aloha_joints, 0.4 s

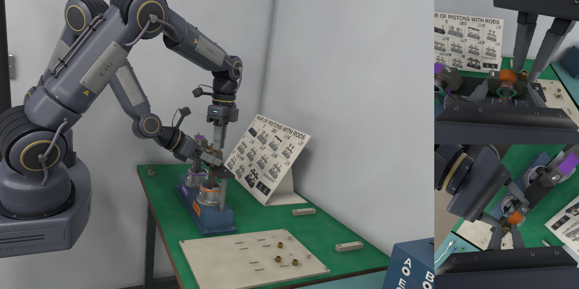R joints -21 40 -2 76 -19 72 72, 528 -83 243, 0 0 -100, 71 70 0, 20. L joints -66 57 -30 113 58 -38 -20, 524 -54 195, 91 -2 -42, -2 -100 0, 74. Torso joints 551. Base. Camera 152 -910 484, 39 88 -25, 92 -38 10
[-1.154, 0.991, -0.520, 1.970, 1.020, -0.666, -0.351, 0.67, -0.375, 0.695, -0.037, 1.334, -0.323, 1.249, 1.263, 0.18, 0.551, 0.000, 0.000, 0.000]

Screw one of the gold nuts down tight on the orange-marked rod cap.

[-1.154, 0.992, -0.520, 1.969, 1.019, -0.669, -0.349, 0.58, -0.260, 0.700, 0.149, 1.333, -0.439, 1.279, 0.419, 0.18, 0.551, 0.000, 0.000, 0.000]
